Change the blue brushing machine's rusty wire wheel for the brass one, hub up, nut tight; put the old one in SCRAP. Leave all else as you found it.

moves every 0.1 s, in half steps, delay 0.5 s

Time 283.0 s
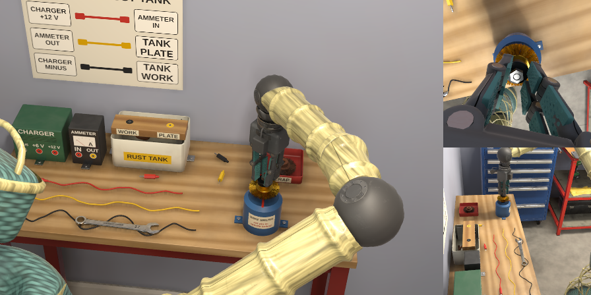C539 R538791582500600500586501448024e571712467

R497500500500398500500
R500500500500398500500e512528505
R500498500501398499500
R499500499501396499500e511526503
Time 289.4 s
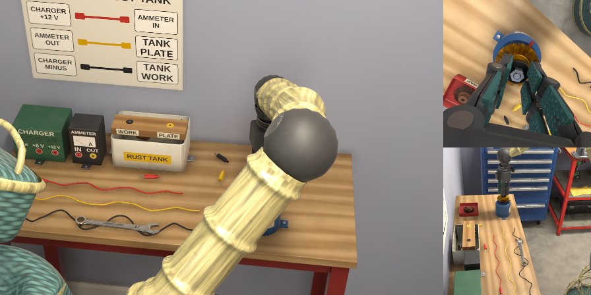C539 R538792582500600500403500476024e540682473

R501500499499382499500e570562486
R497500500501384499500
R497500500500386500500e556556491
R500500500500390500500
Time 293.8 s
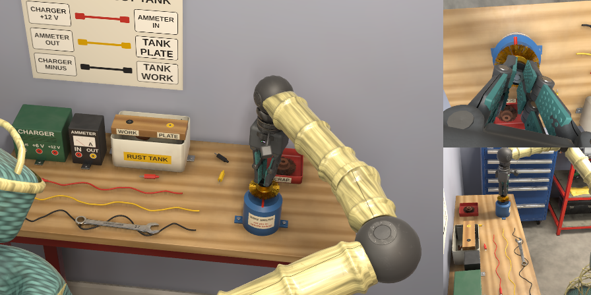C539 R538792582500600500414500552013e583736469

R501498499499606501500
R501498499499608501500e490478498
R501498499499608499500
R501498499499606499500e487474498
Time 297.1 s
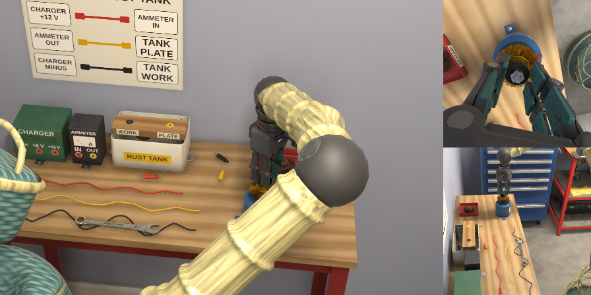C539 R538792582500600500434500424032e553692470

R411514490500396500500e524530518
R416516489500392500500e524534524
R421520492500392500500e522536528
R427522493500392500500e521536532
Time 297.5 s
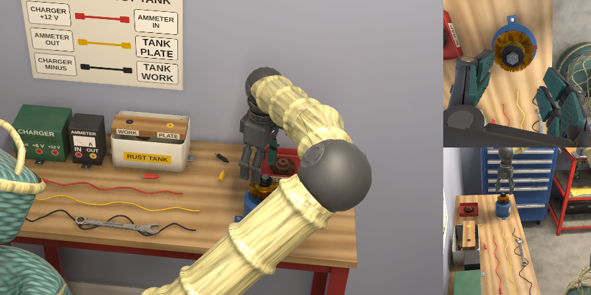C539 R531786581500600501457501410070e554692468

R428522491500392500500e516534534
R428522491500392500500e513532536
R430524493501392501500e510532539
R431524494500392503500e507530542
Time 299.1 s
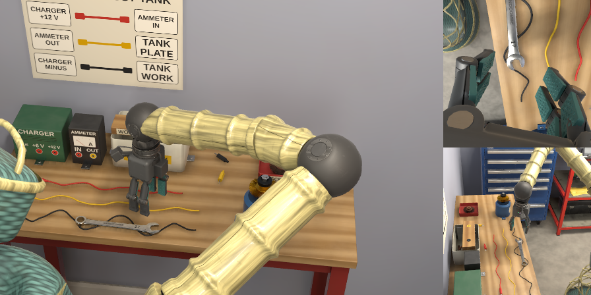C539 R466809574501600500537500593070e559716502

hold
hold
hold
R474516504500500500468
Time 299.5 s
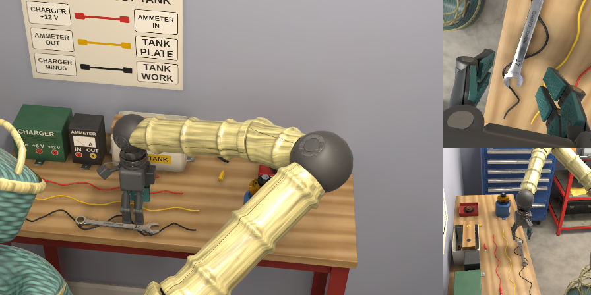C539 R461815573500600500511500599070e556720509

R450534507
R447550510499502499500e460508554
R463554506e472518546
R483546502
R494534500
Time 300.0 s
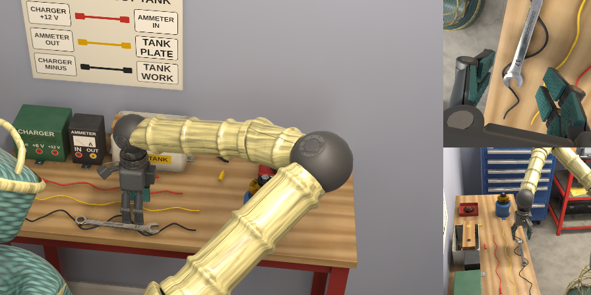C539 R460815573500600500511500599070e556720509

R496518498
R499506499501500501462
hold
hold
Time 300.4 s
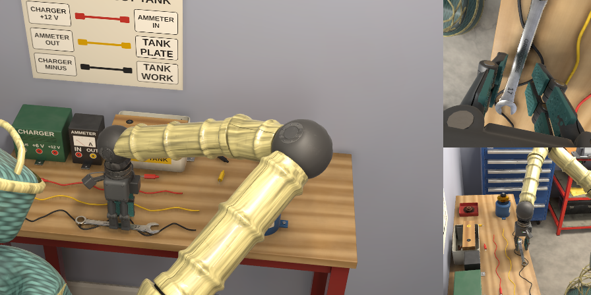C539 R451826575501600500512500599038e548722520

hold
hold
hold
R501472501500502500500
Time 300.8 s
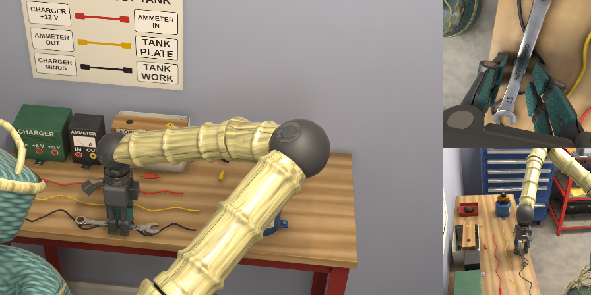C539 R450829575500600500512500599032e548723522

R507440505e508480476
R526418511500506500500e521478460
R550412520500512500500e527480449
R572416530499516501500e535486443
R584426535499516499500e537494446
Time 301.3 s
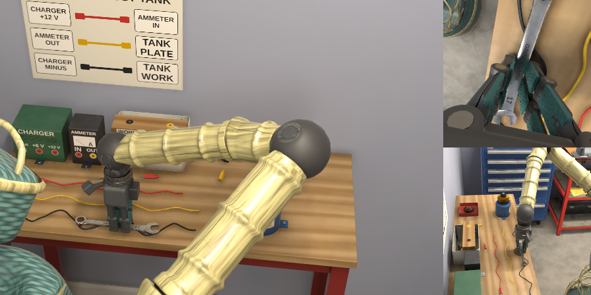C539 R450829574500600500512500599019e548723522

R591436537499518499500e536500450
R595444538500518500500e533502452
R601450536501518499500e532506455
R604456533500518497500e531508459
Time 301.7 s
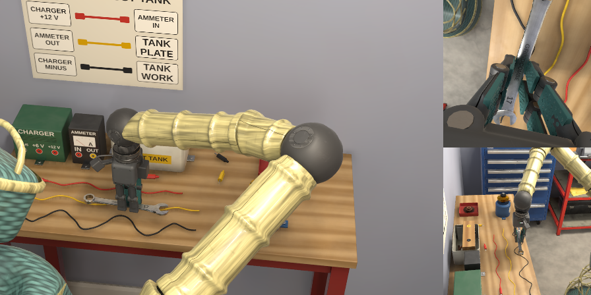C539 R458811578500600500519500598019e552719513

R606462532500516497500e528510462
R602468527500514497500e526512463
R584480514501510499500
R561490505500506500500
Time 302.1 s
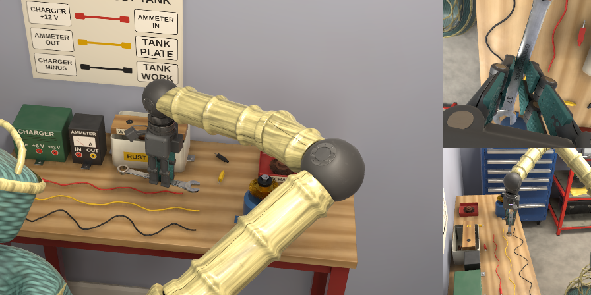C539 R478798586499600500531501595019e560719502

R531496502500504497500
R508498501500502497500
hold
hold
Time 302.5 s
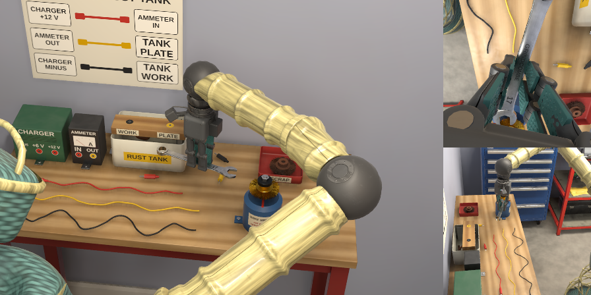C539 R501790592499600500542500591019e567721493

R519506497
R536512492500498500500
R537510491
R527506495
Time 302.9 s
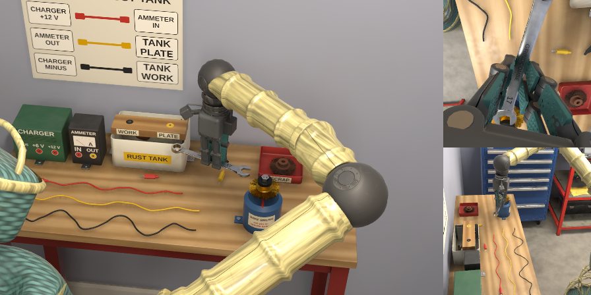C539 R507789592500600500544500590019e569722489

R519502497e510512491
R520500496
R524500494
R527500495
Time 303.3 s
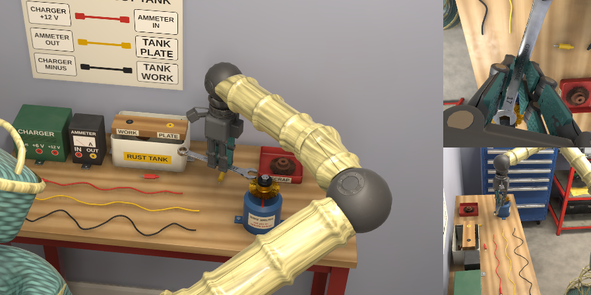C539 R512791591500600500543500590019e571724487

R529502493
hold
hold
R519500497
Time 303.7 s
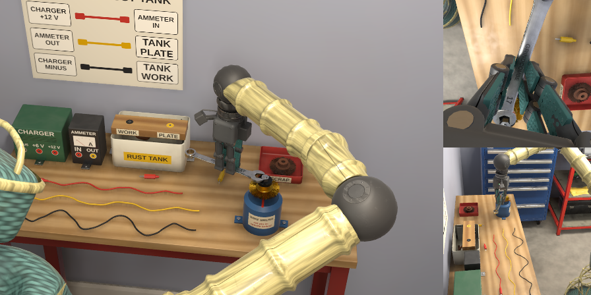C539 R515791591499600500544500590019e574726485

R517500495
R507500499
R494496500
R487488503499494496500
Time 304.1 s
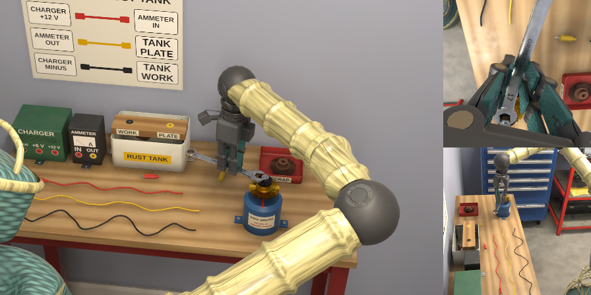C539 R517792590497600501544500590019e575727483

R483478505500486497500
R487476504499470499500e497500508
R497480503500452500500e503510506
R508486506500430500500e508516503
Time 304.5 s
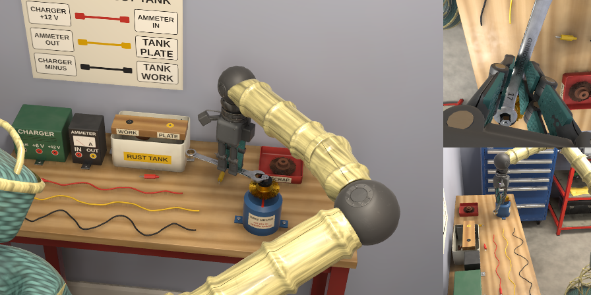C539 R517792590498600501544500590019e575727483

R512486505500416500500e510520502
R514492504500426500500e508518500
R512496505501446499500e507514499
R505496503501472499500
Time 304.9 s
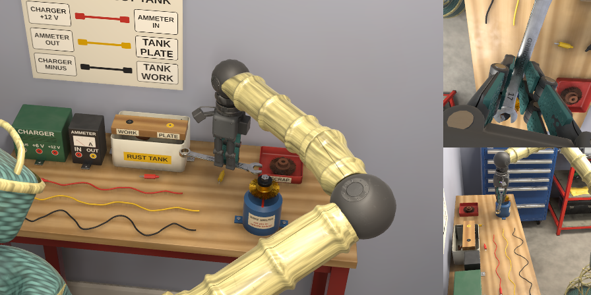C539 R515788591500600500528500596019e573725485

R500498500500492500500
hold
hold
R484504482500512500500
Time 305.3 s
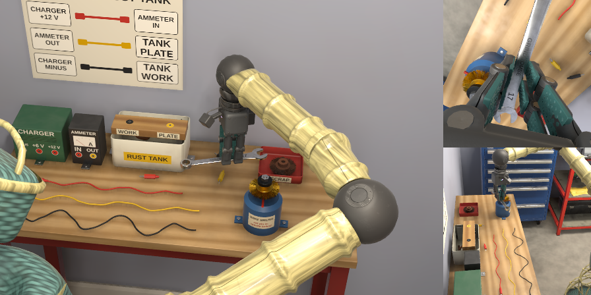C539 R518786592500600500474500597019e574729486

R468508464500526500500
R462510454500534500500
R466514453499538501500
R483520459499534501500
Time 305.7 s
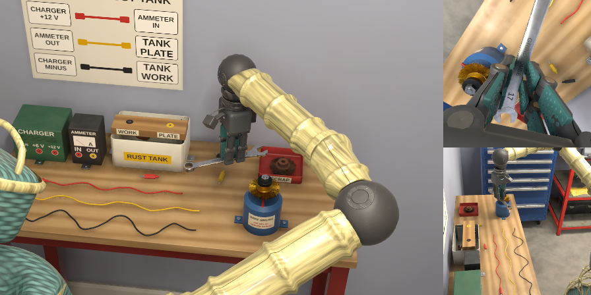C539 R518786592500600500466500594019e575730486

R499520472500526500500e514512480
R512516487500514500500
R516510500499504501500
R510502502
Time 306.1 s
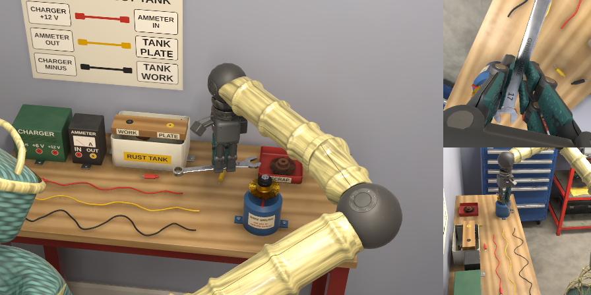C539 R512788585500600500486500599019e575729483

hold
hold
hold
R504500502
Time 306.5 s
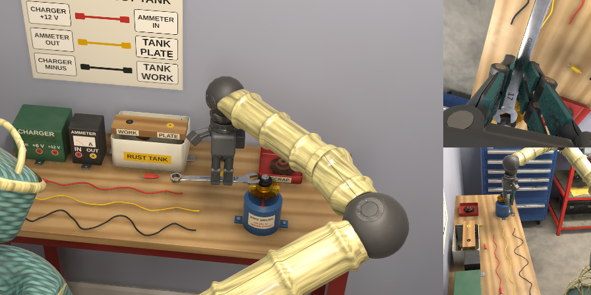C539 R512792580500600500502500600019e578730478

R508498503
R511498503
R511498503
R511498503
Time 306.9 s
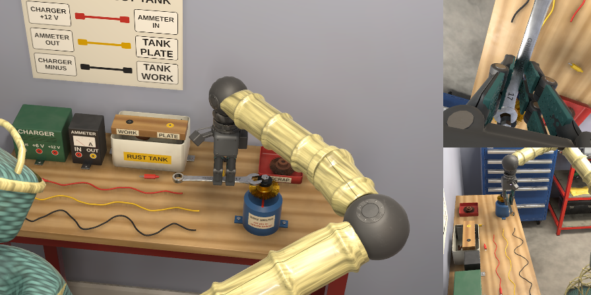C539 R513792580500600500502500600019e578731478

R510498502
R507498502
hold
hold
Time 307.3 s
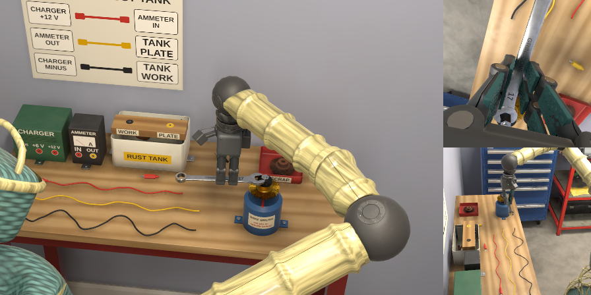C539 R515792580500600500502500600019e578731478

hold
R506498500
R510498502
R508498501
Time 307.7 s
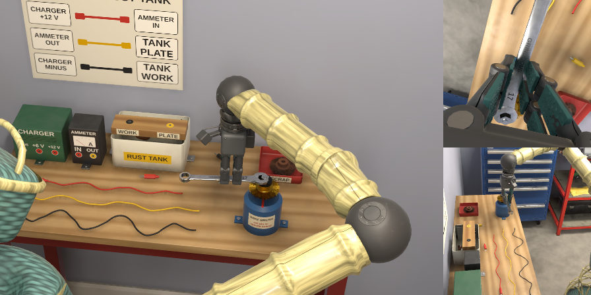C539 R517792581500600500502500600019e579732477

hold
R500498500
hold
R500498503500504500500
R500498516501524499500
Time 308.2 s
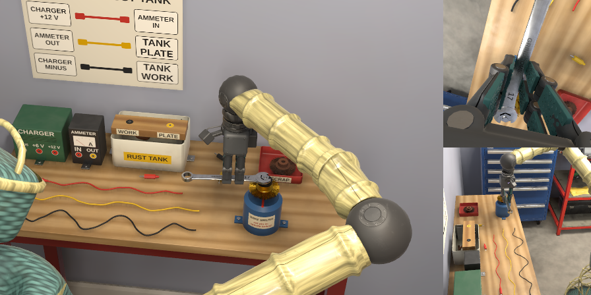C539 R519792581499600500502500600019e579732477

R502498530500546497500e487488522
R508498539499558499500
R513500539500560500500
R516498536501560499500
R521498535501560499500e486486518
